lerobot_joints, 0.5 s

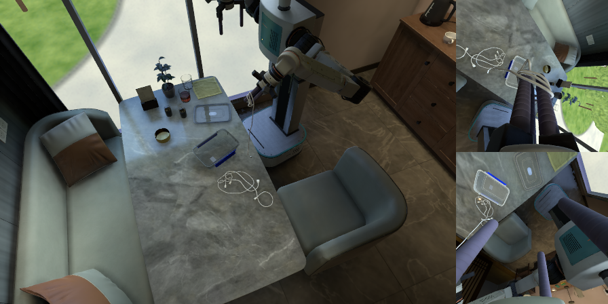R joints 146 17 80 88 99 124 -152, 426 37 1432, 0 0 -100, 0 -100 0, 116. L joints 142 92 72 119 -59 -92 -71, 559 429 1320, 68 -17 -71, 54 -54 65, 12. Torso joints 829. Camera 1035 1133 2218, -25 -49 -84, -86 51 -5
{"right_j1.pos": 145.6, "right_j2.pos": 16.9, "right_j3.pos": 80.2, "right_j4.pos": 87.8, "right_j5.pos": 99.3, "right_j6.pos": 124.2, "right_j7.pos": -152.4, "right_grip.pos": 100, "left_j1.pos": 141.6, "left_j2.pos": 92.2, "left_j3.pos": 71.8, "left_j4.pos": 118.5, "left_j5.pos": -58.9, "left_j6.pos": -91.8, "left_j7.pos": -70.8, "left_grip.pos": 11, "t1.pos": 829.1}

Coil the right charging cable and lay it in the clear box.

{"right_j1.pos": 145.6, "right_j2.pos": 16.9, "right_j3.pos": 80.3, "right_j4.pos": 87.8, "right_j5.pos": 99.4, "right_j6.pos": 124.1, "right_j7.pos": -152.4, "right_grip.pos": 100, "left_j1.pos": 142.7, "left_j2.pos": 80.1, "left_j3.pos": 68.8, "left_j4.pos": 120.6, "left_j5.pos": -63.8, "left_j6.pos": -113.9, "left_j7.pos": -23.8, "left_grip.pos": 7, "t1.pos": 829.2}
